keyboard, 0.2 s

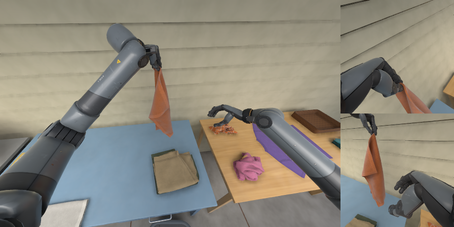R 225 422 408, -61 79 6, -24 -26 94, 44, tips 17 17 124, 26 77 125, 6 77 125, -15 77 121. L -58 209 562, 26 91 33, -21 39 -90, 0, tips 15 -36 124, 24 -50 125, 6 -50 125, -13 -48 121. Base. Head 0 43. Camera 1687, 0 68 73, 100 0 0

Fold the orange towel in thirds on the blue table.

R> x1
